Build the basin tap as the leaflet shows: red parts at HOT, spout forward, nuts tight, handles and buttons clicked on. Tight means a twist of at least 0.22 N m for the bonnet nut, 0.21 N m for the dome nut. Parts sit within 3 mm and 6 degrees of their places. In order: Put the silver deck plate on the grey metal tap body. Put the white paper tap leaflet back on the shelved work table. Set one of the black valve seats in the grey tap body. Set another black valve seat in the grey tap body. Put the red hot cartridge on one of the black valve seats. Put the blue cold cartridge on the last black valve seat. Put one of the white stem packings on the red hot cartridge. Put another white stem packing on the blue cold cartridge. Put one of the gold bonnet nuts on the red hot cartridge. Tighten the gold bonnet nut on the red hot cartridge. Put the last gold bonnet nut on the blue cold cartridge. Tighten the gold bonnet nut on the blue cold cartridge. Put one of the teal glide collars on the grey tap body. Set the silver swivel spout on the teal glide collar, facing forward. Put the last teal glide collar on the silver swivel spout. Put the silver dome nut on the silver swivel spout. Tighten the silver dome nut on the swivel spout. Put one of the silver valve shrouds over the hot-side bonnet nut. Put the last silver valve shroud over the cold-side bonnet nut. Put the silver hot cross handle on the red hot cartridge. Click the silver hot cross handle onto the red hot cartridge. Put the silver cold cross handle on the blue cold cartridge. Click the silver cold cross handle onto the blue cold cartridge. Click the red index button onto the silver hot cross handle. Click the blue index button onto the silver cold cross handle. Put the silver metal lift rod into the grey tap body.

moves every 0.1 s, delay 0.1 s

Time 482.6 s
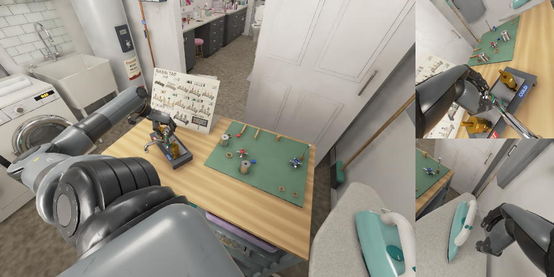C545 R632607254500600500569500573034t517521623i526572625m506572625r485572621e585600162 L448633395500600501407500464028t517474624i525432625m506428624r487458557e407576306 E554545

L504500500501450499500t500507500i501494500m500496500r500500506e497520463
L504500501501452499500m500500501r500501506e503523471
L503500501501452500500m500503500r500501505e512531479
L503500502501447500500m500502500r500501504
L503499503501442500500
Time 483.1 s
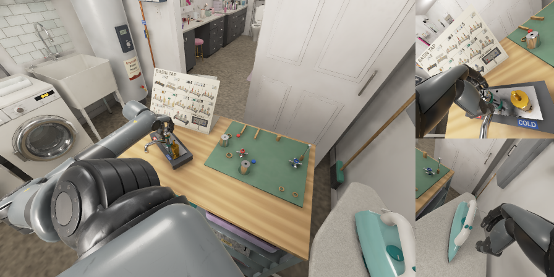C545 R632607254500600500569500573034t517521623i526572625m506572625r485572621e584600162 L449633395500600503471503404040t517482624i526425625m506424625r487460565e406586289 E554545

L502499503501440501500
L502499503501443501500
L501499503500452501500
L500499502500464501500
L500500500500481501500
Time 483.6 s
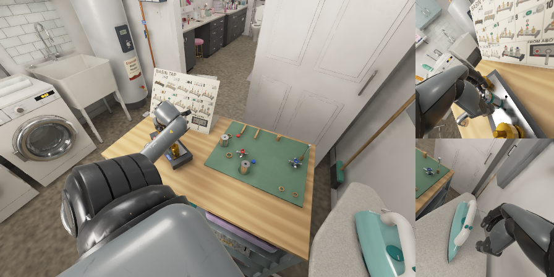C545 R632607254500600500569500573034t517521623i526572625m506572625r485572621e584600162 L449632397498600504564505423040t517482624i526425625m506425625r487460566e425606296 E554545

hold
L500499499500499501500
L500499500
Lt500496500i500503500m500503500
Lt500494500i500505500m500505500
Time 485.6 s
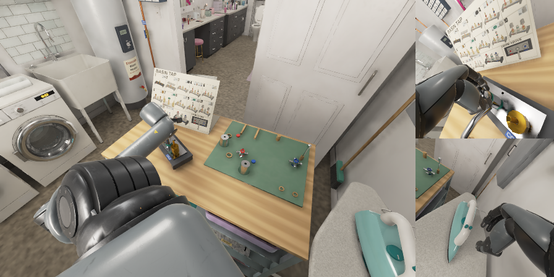C545 R632607254500600500569500573034t517521623i526572625m506572625r485572621e584600162 L449632396499600504507504400020t517469623i525435624m506430624r487460561e415599290 E554545

L497499499501553500500r500499497
L498499500500549499500
L498500500500547499500
L498500500500547499500r500499499
L499499501500548499500
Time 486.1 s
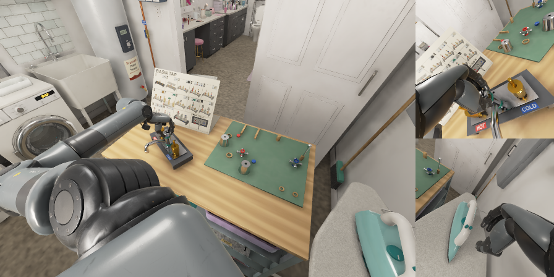C545 R632606254500600500569500573034t517521623i526572625m506572625r485572621e585600162 L449633395500600503423502436019t517468623i525435624m506430624r487459558e403577294 E554545

L500499501500553499500
L500499501500555500500
L500499501499548500500
L501498501499536500500
L502498500500521500500
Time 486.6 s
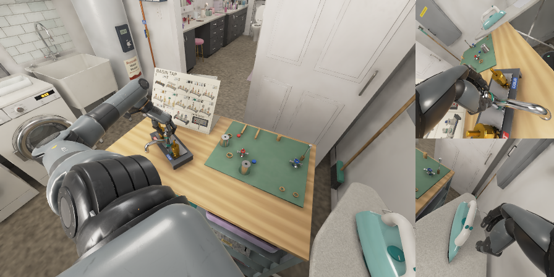C545 R632606254501600500569500573034t517521623i526572625m506572625r485572621e585600162 L447634395501600500402501520019t517469623i525435624m506430624r487458557e413576316 E554545

L502498499500508500500
hold
hold
Lt502474490i499513496m500513495r500499499
L503498499500497500500t500491498i500504499m500505499r500499500
L503498499500486500500t500501500i500499500m500499500r500501500
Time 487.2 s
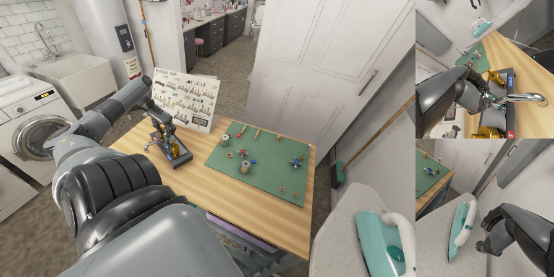C545 R632606254501600500569500573034t517521623i526572625m506572625r485572621e585600162 L447634395501600500405501532019t518469623i525435624m506431624r487458557e416575321 E554545

L503499498500473500500t500501500i500498500r500501501e483502476
L503500499500458500500t500500499i500497500m500498500
L503500499500448500500t501500499i500497500m500497500
L502499499501445499500t501504499i501494500m500494500r500500501
L503499499501448499500t501509500i501492500m500492500r500501505e487508457
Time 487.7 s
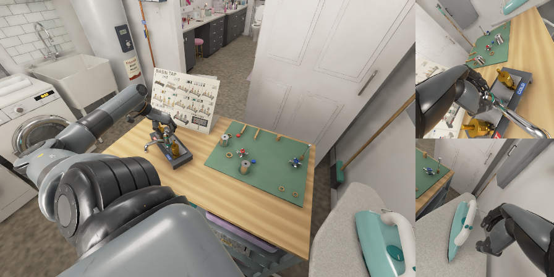C545 R632606254500600500569500573034t517521623i526572625m506572625r485572621e585600162 L448634395500600501403500474027t517474623i525433624m506428624r487458557e407576306 E554545

L503500500501451500500t500509500m500495500r500502506e496516465
L503500501501452500500t499505500i500497500m500499500r500501506
L504500501501452499500t499501500m500503500r500500505e512532479
L503500502501448500500e523544487
L502500503501444501500
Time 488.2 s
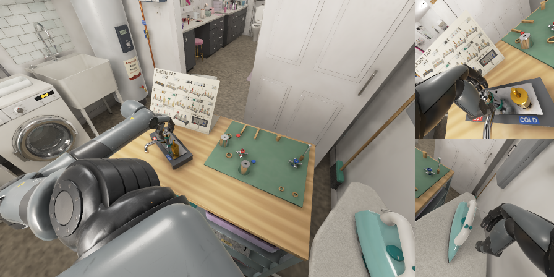C545 R632607254500600500569500573034t517521623i526572625m506572625r485572621e584600162 L449633395500600503462503408041t517482623i526425624m506423624r487460564e405585289 E554545

L502499503501442501500r500500501
L502499503501443501500
L501500503500451501500
L500500502500463501500
L500500500500479501500
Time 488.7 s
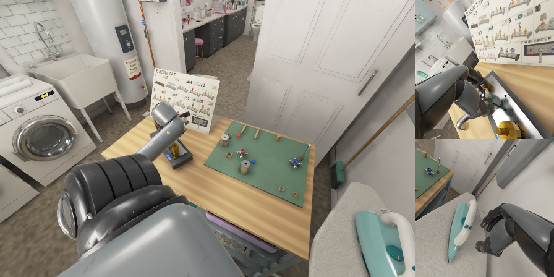C545 R632607254500600500569500573034t517521623i526572625m506572625r485572621e584600162 L449632396498600505551505414040t517482623i526425624m506425624r487460567e424605296 E554545

hold
hold
hold
Lt500498500i500502500m500503500
L500500501t500496500i500504500m500505500
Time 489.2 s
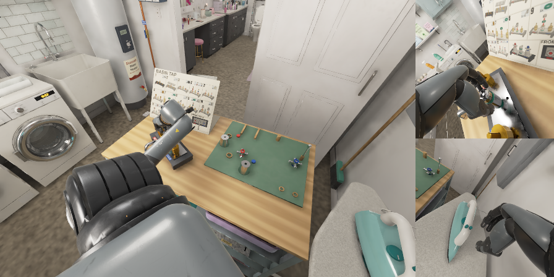C545 R632607254500600500569500573034t517521623i526572625m506572625r485572621e584600162 L449632397497600504572505430040t517482623i526425624m506425624r487460567e429608299 E554545

Lt500496500
Lt500496500i500504500m500505500
Lt500497500i500504500m500499500
Lt500497500m500499500
Lt500497500i500504500
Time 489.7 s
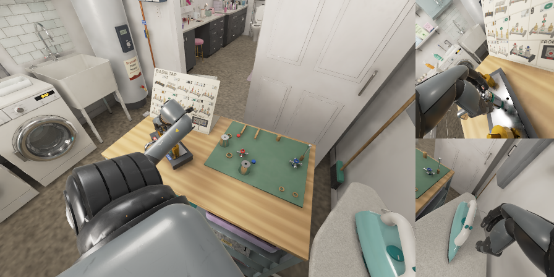C545 R632607254500600500569500573034t517521623i526572625m506572625r485572621e584600162 L449632397497600504572505430030t517477623i526431624m506428625r487460567e429608299 E554545

Lt500497500i500499500
Lt500497500
Lt500497500
Lt500497500
Lt500497500
Lt500497500i500499500
Lt500496499i500502500m500504499
Lt502482494i499509498m500511497r500500498
Lt503470488i499516496m500517494r500500497
L500500500500501500500t504467485i499517495m500518493
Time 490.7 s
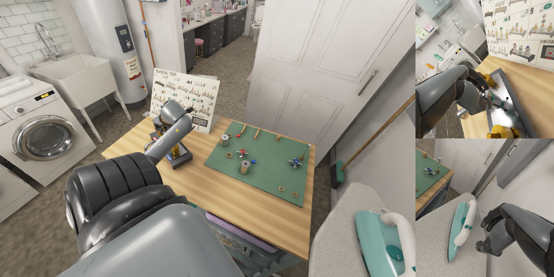C545 R632607254500600500569500573034t517521623i526572625m506572625r485572621e584600162 L449632397497600504572505430025t517471623i526430624m506428625r487460567e429608299 E554545

L500499500500510500500t504467485i499516495m500519493r500500497e489494495
L499499499500520500500t503473490i499512497m500515495r500500497
L498499499500531500500t503476491i499511497m500514495
L498499499500539500500t503472488i499513496m500516494r500500497e470479478
L498499499500542500500t504469486i499514495m500517493
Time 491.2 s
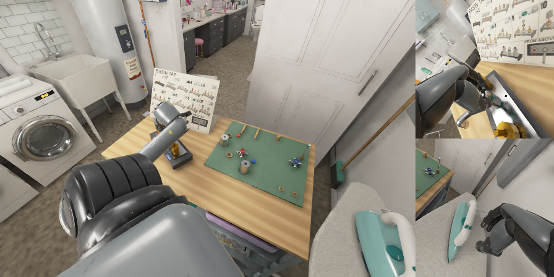C545 R632607254500600500569500573034t517521623i526572625m506572625r485572621e584600162 L449632396497600504549505413020t517469623i525434624m506430624r487460561e422604294 E554545

L498499499501542500500t504467485i499515495m500518493r500499497
L498499499501538499500
L499499500500532499500r500499498e478470498
L499499500500528500500
L499499500501527500500
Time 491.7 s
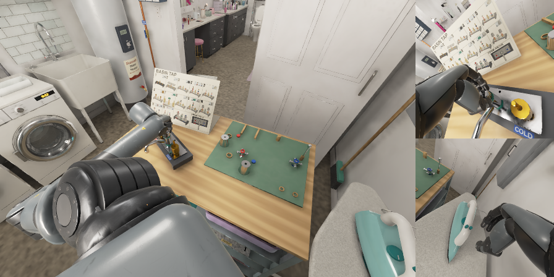C545 R632607254500600500569500573034t517521623i526572625m506572625r485572621e584600162 L449633395499600504480504402020t518468623i525434624m506430624r487459558e408590288 E554545

L499499500500527499500r500499499
L499499500500526499500t503471487i499513496m500516494
L500499500500526500500t503468485i499515495m500518493r500499499
L500499500500526500500
L500499500500526500500t503470487i499513496m500516494
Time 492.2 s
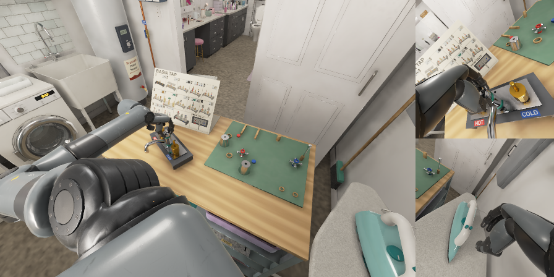C545 R632607254500600500569500573034t517521623i526572625m506572625r485572621e585600162 L449633395501600503436503423020t517468623i525434624m506430624r486457557e403577293 E554545

L501499500500525500500i499514496m500517494
L501499500500516500500t502472488i499512496m500515494
Lt503469486i499514495m500517493
Lt503467485i499515495
hold
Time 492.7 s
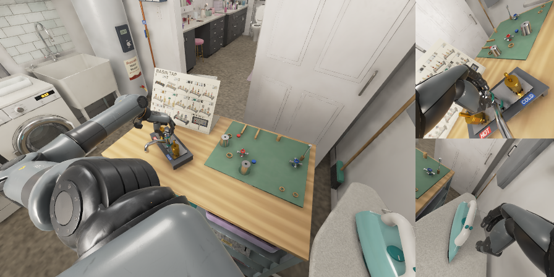C545 R632607254500600500569500573034t517521623i526572625m506572625r485572621e585600162 L448633395501600503414502448020t517468623i525434624m506430624r486457556e404576298 E554545

L502499500500501500500
L502499500500508500500m500518493
L501499500500513500500
L502499500500510500500
hold
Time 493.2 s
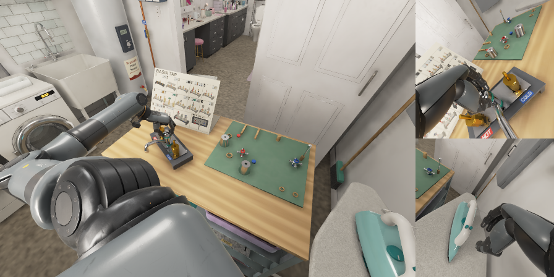C545 R632606254501600500569500573034t517521623i526572625m506572625r485572621e585600162 L448633395501600502410502457020t517468623i525434624m506430624r486457556e405576301 E554545

L502499500500501500500
hold
hold
L502499500500510500500e503497510
L502499500500519500500
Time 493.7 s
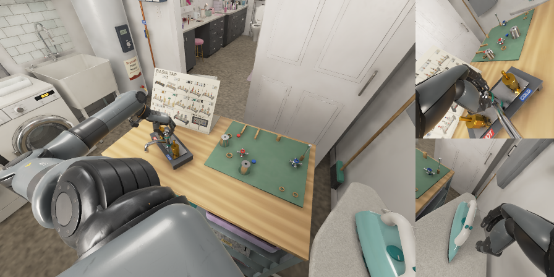C545 R632607254500600500569500573034t517521623i526572625m506572625r485572621e585600162 L448633395501600502408502461020t517468623i525434624m506430624r486457556e405577302 E554545

L502499500500523500500
L502499500500522500500
L502499500499514500500
hold
L503499500500501500500
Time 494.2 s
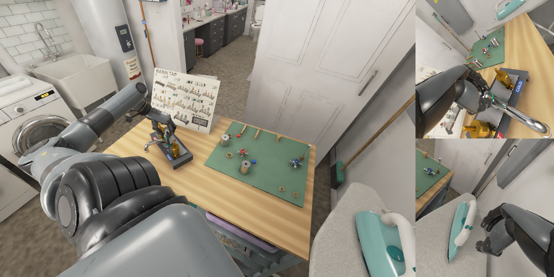C545 R632607254501600500569500573034t517521623i526572625m506572625r485572621e585600162 L447634395502600501400502494020t517469623i525435624m506430624r486457556e409576310 E554545

hold
hold
L502499500500510500500
L502499500500519500500
L502499500499523501500
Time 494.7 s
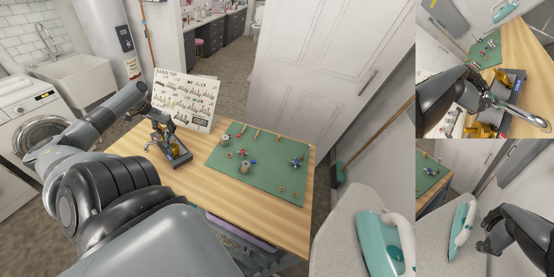C545 R632607254501600500569500573034t517521623i526572625m506572625r485572621e585600162 L447634395502600501400502504020t517469623i525435624m506430624r486457556e411576312 E554545

L502499500500522501500
L503499499500514500500
Le502495506
hold
hold
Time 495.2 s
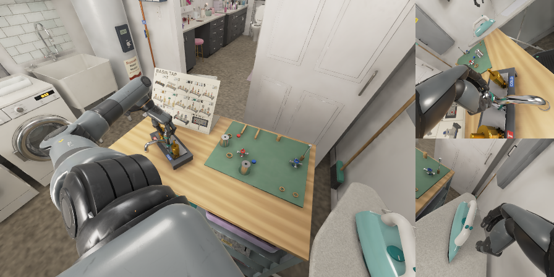C545 R632606254501600500569500573034t517521623i526572625m506572625r485572621e585600162 L447634395502600500404502528019t517469623i525435624m506430624r486457556e415574320 E554545

L503499499500511500500
L502499499500520500500
L502499499499515501500
hold
hold
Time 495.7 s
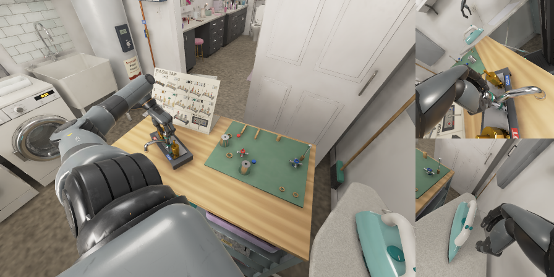C545 R632606254501600500569500573034t517521623i526572625m506572625r485572621e585600162 L446634395501600499411501546019t517469623i525435624m506430624r486457556e418573324 E554545

hold
Lt501482494i500507498m500509497
L503499498500498500500t500501500i500501500m500501500
L503499498500487500500i500499500m500499500
L503499498500474500500t500501500i500498500m500498500
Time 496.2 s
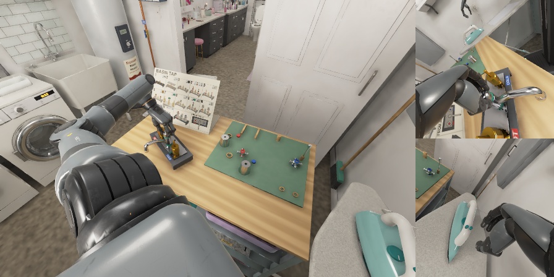C545 R632606254500600500569500573034t517521623i526572625m506572625r485572621e585600162 L447634395501600500410501543023t517472623i525435624m506430624r486457556e418573324 E554545

L502500498499460500500t500499499i500497500m500497500
L502501498499450500500t501499499i500497500m500497500
L502501498500445501500t501506499i501492500m500493500r500501504
L502500498500443501500t501508500i501493501m500495500r500501505
L503500498500447500500t500507500m500498500r500501505e489513456
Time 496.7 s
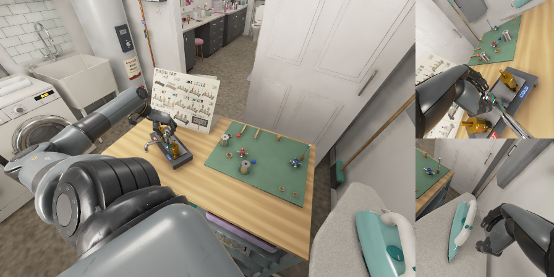C545 R632606254500600500569500573034t517521623i526572625m506572625r485572621e585600162 L448633395500600501407501462034t517477623i526429624m506425624r487458558e407575306 E554545

L504501499501450499500m500501500r500501505e502532461
L503501501501450499500m500502500r500501505e511538469
L502500501501449500500t500499500r500501504
L503500502501448501500r500501503
L503500502501446501500
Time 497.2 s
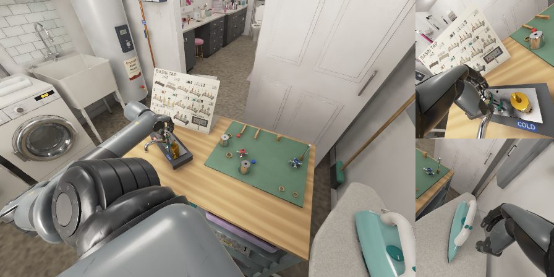C545 R632607254501600500569500573034t517521623i526572625m506572625r485572621e585600162 L450633395500600503476503403040t517482623i526425625m506425624r487460566e408589288 E554545

L502499502501449501500r500500501
L501499502501459501500
L500500502501473501500
L500500500500487501500
hold
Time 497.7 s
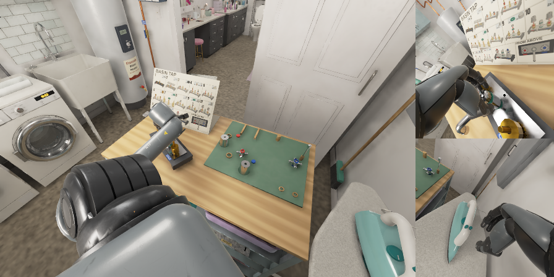C545 R632607254500600500569500573034t517521623i526572625m506572625r485572621e584600162 L449633396498600505545505411039t517481623i526425625m506425624r487460567e422604292 E554545

hold
hold
Lt500496501i499506500m500505500
hold
Lt500496500i499506500m500505500
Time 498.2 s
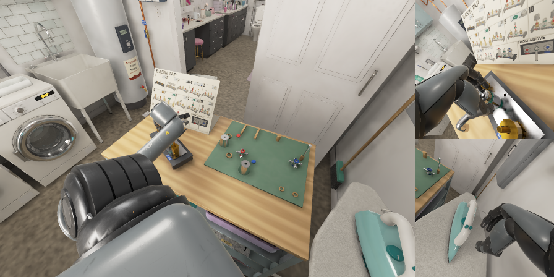C545 R632607254500600500569500573034t517521623i526572625m506572625r485572621e584600162 L449632396497600504546505412036t517480624i526428625m506427625r487460567e423605293 E554545

Lt500495500i499506500m500499500
Lt500495500i499506500
Li500501500
L500500500t500496500
Lt500495500
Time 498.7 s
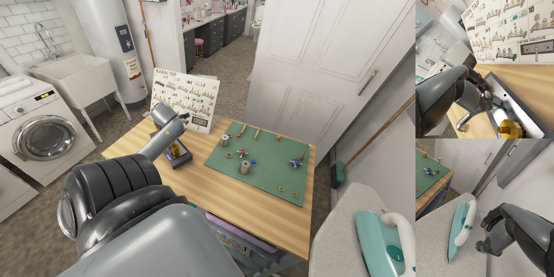C545 R632607254500600500569500573034t517521623i526572625m506572625r485572621e584600162 L450632396497600504546505412027t517473624i525432625m506426625r487460567e423605293 E554545

Lt500495500
Lt500498500
Lt501491497i499508498m500506498r500500499
Lt502483494i499512497m500509497r500500497
Lt502479492i499513496m500511497
Lt503476491i499514496m500511497r500500497
L499499499500504500500t503475491r500500497
L499499499500511500500t503475490i499514495m500512496r500500497
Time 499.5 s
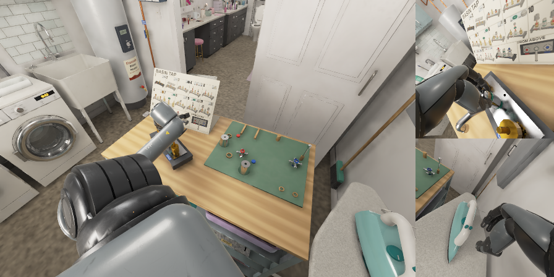C545 R632607254500600500569500573034t517521623i526572625m506572625r485572621e584600162 L450633396497600504546505411021t517469623i525435625m506429624r487460563e423605293 E554545

L499499499501515500500t503473489i499516495m500513496r500500497
L499499499501517500500t503470487i499517494m500514495r500500497
L499499499500514500500t504467484i498519493m500516494
Lt504467484r500499497
hold
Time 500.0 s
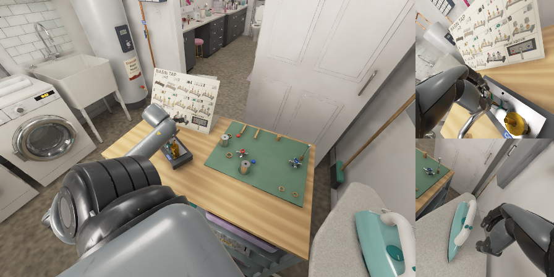C545 R632607254500600500569500573034t517521623i526572625m506572625r485572621e584600162 L450633396498600505522505403019t517468623i525435625m506429624r487460559e418602290 E554545

hold
L499499500500511500500r500499499
L499499500500520500500
L499498500501515500500
hold
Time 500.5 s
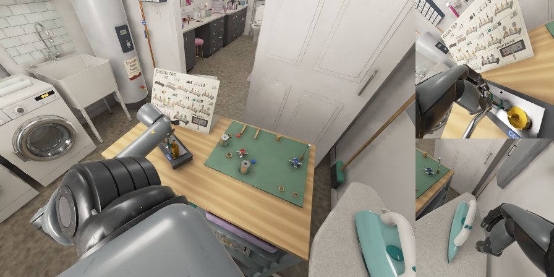C545 R632607254500600500569500573034t517521623i526572625m506572625r485572621e584600162 L450633396498600504508505400019t517468623i525435624m506429624r487458557e415599288 E554545

L499498501500501500500
hold
hold
L499499501500511499500
L499498500500520499500
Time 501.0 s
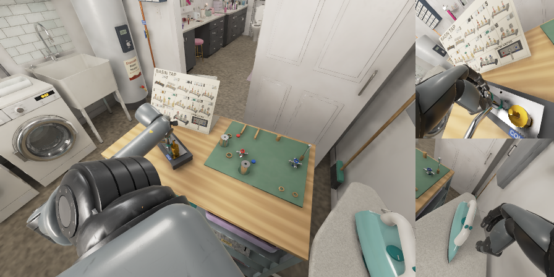C545 R632607254500600500569500573034t517521623i526572625m506572625r485572621e584600162 L449633395499600505501505400019t518468623i525435624m506429624r487458557e414598288 E554545

L499498500501515500500e488485500
hold
hold
hold
L499498501500511500500
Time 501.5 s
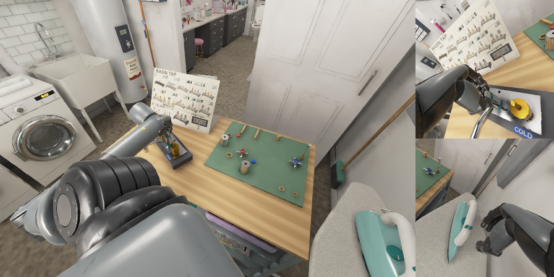C545 R632607254500600500569500573034t517521623i526572625m506572625r485572621e584600162 L449633395499600505484505401019t518468623i525435624m506430624r487458557e410593287 E554545

L499498501500520500500t502467485r500499500
L499498501500515500500
hold
hold
L500498501501511500500
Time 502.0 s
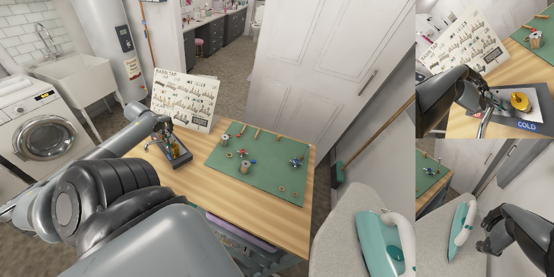C545 R632606254500600500569500573034t517521623i526572625m506572625r485572621e585600162 L450633395500600504466504406019t517468623i525435624m506430624r486457557e407588288 E554545

L499498501501520500500
L499498501500515499500
L500498502500506499500
hold
hold
